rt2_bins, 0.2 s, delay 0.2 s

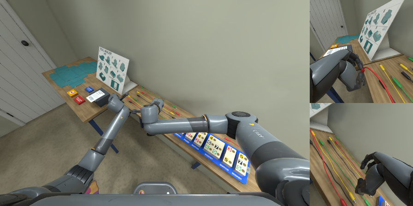R 546 -12 100, 23 -11 -97, 92 -29 26, 16, tips 17 24 107, 26 69 108, 6 44 75, -13 40 67. L 672 258 54, 49 -19 -85, -58 -80 -16, 0, tips 16 -34 108, 25 -55 110, 6 -45 63, -14 -43 56. Base. Head 0 48. Camera 129 0 625, 67 0 -74, 0 -100 0

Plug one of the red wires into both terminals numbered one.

0 121 131 125 108 134 143 211 128 128 128 128 128 128 128 128 128 128 128 128 109 136 130 100 125 148 254 128 128 128 128 128 128 128 128 128 128 128 128 128 128 128 128 128
